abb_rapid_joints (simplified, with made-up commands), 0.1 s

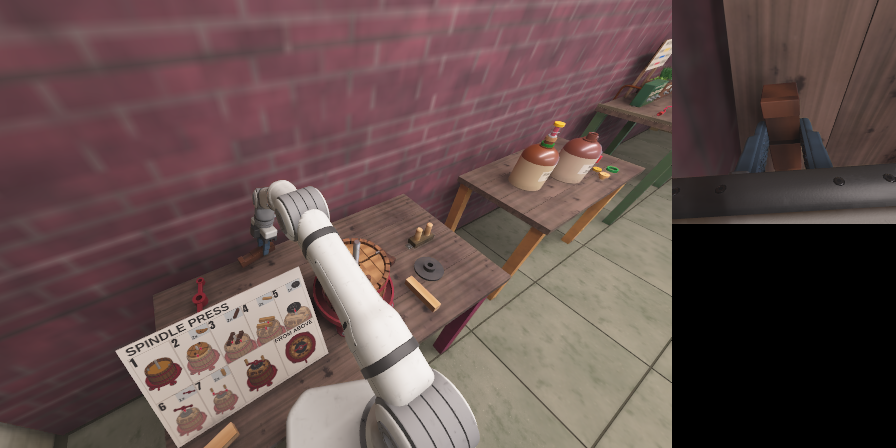R joints -22 69 56 16 59 72, 693 315 82, -12 21 -97, -85 -52 -1, 30. Torso joints 537. Base. Camera 5 138 833, 72 -11 -69, -15 -99 0
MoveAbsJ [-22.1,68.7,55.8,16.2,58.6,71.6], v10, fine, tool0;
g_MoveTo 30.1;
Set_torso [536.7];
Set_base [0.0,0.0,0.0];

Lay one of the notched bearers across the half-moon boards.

MoveAbsJ [-22.1,59.6,67.6,16.8,54.1,79.4], v500, fine, tool0;
g_MoveTo 0.9;
